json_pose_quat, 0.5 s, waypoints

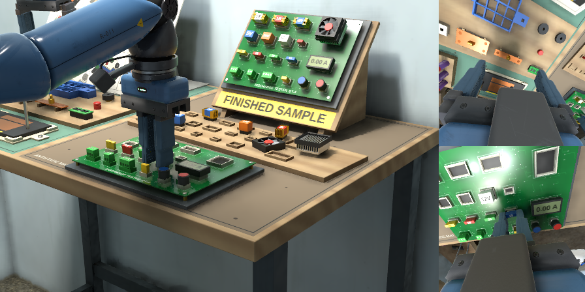R 347 -239 859, -1 0 -100, -9 -100 0, 18. L 532 174 957, 9 -1 -100, 14 -99 2, 94. Base. Camera -413 -874 1217, 78 53 -33, 56 -83 -2
{"right": {"position": [0.347, -0.239, 0.859], "rotation": [0.000, -0.999, 0.045, 0.003], "gripper": 0.018}, "left": {"position": [0.532, 0.174, 0.957], "rotation": [0.006, 0.997, 0.070, 0.043], "gripper": 0.094}, "base": [0.000, 0.000, 0.000]}

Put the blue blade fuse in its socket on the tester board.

{"right": {"position": [0.348, -0.239, 0.860], "gripper": 0.033}}
